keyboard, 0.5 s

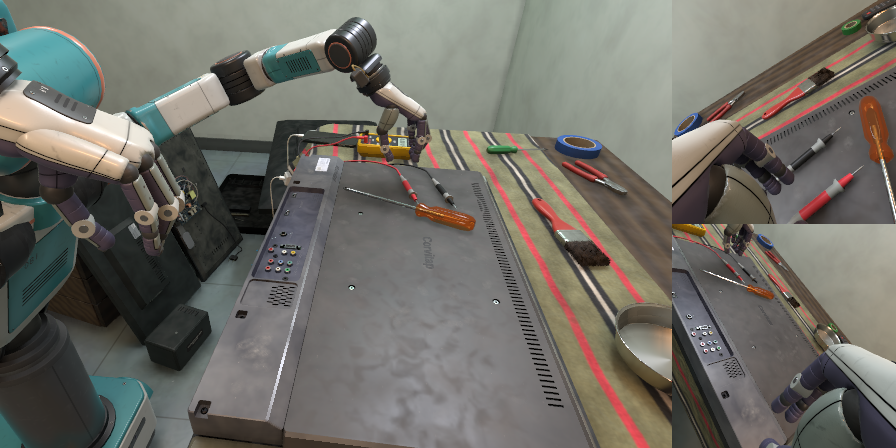R -176 209 295, 0 100 0, 94 0 35, 24, tips 15 28 122, 21 67 123, 4 68 123, -13 68 119, -27 69 108. L 138 322 733, 2 99 -14, -100 1 -4, 34, tips 15 -23 122, 21 -72 123, 4 -72 123, -13 -72 119, -28 -75 108. Camera 1193, 2 55 83, 100 -3 0

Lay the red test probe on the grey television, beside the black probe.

R> x1 L> a60 r62 w29
